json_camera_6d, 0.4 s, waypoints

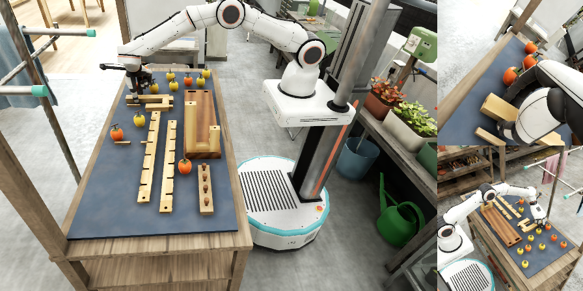R -397 -238 1257, -6 76 64, -11 -65 76, 30, tips 21 38 177, 34 89 178, 9 90 178, -14 57 88, -30 57 79. Base. Camera 1484, 6 -76 -64
{"arm": {"position": [-0.397, -0.238, 1.257], "rotation": [-0.992, 0.021, -0.124, -0.108, -0.645, 0.756], "gripper": 0.030, "thumb": [0.021, 0.038, 0.177], "index": [0.034, 0.089, 0.178], "middle": [0.009, 0.090, 0.178], "ring": [-0.014, 0.057, 0.088], "little": [-0.030, 0.057, 0.079]}, "base": [0.000, 0.000, 0.000]}

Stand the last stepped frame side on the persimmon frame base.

{"arm": {"position": [-0.393, -0.258, 1.242], "rotation": [-0.989, 0.024, -0.143, -0.125, -0.637, 0.761], "gripper": 0.015, "thumb": [0.024, 0.070, 0.167], "index": [0.032, 0.075, 0.174], "middle": [0.008, 0.076, 0.172], "ring": [-0.014, 0.058, 0.082], "little": [-0.030, 0.058, 0.075]}, "base": [0.000, 0.000, 0.000]}
